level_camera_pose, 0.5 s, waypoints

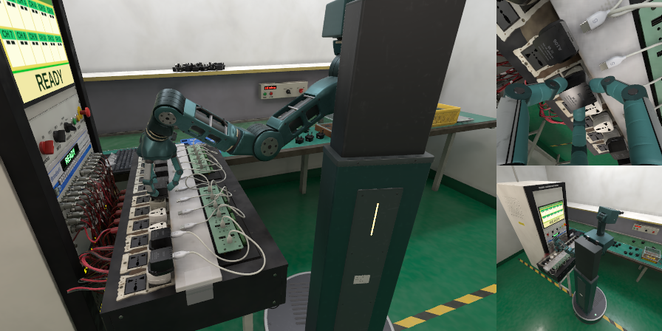R -251 350 643, -8 100 -1, 75 5 -66, 35, tips 0 -27 151, 20 12 151, -23 14 152. Base. Camera 540, -1 41 91, 100 2 0
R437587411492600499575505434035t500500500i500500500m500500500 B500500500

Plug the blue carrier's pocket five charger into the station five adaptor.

R437589411492600499575505434020t499530484i476486486m531471475
